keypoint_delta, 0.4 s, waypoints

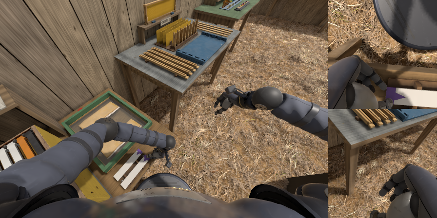R 257 465 335, -31 95 -4, 15 9 98, 16, tips 16 25 125, 15 69 125, 6 44 74, -10 40 66, -21 40 59. L -88 784 188, -86 50 -9, -50 -87 -5, 8, tips 15 -30 124, 15 -62 126, 6 -44 74, -10 -40 66, -21 -39 59. Base. Head 0 54. Camera 806, 0 81 58, 100 0 0

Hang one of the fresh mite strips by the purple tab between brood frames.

R500500500t500500500i500499500m500500500r500501499l500500500 L480507498498497501502505501t500500500i500499500m500500500r500500500l500500500 B500500500
